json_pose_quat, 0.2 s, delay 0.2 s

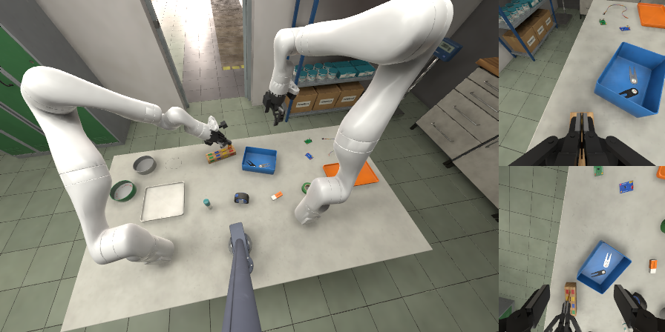R 474 -266 264, 5 8 -100, -99 -16 -6, 85. L 507 -45 108, 10 -64 -76, -99 -16 0, 1. Camera -94 -17 811, 51 -13 -85, -24 -97 0
{"right": {"position": [0.474, -0.266, 0.264], "rotation": [0.045, -0.760, 0.648, 0.008], "gripper": 0.085}, "left": {"position": [0.507, -0.045, 0.108], "rotation": [0.224, 0.715, -0.609, 0.261], "gripper": 0.001}}

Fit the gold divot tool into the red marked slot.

{"left": {"position": [0.507, -0.045, 0.105], "rotation": [0.223, 0.715, -0.608, 0.262], "gripper": 0.000}}
